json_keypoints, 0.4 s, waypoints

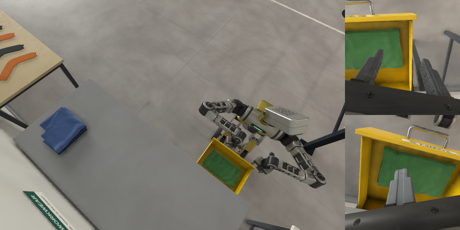R 308 -97 896, 0 0 -100, -43 91 0, 0. L 342 137 912, 0 0 -100, 30 95 0, 62. Base. Camera 911 -289 2217, -37 -21 -91, -59 81 6
{"right": {"points": [307.8, -97.9, 1016.1, 312.0, -106.4, 896.0, 303.5, -88.3, 896.1]}, "left": {"points": [342.0, 136.7, 1031.9, 354.1, 176.0, 911.9, 329.6, 97.9, 911.8]}, "base": [0.0, 0.0, 0.000]}

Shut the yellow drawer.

{"right": {"points": [287.8, -104.9, 995.0, 294.3, -111.8, 875.0, 281.1, -96.8, 875.1]}}
